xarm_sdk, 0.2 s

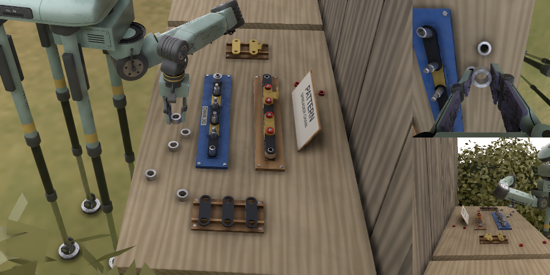R 431 -175 108, -1 -1 -100, -99 -15 1, 31. Base. Camera 777 -1319 1125, -16 71 -68, 98 21 -1
arm.set_servo_cartesian([431.3, -174.6, 108.2, 179.4, -0.4, -81.5])
arm.set_gripper_position(218)
base.move(0.0, 0.0, 0.0)

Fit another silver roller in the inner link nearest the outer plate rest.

arm.set_servo_cartesian([462.4, -119.9, 107.5, 179.7, 0.0, -81.6])
arm.set_gripper_position(143)
base.move(-0.1, -0.1, 0.0)
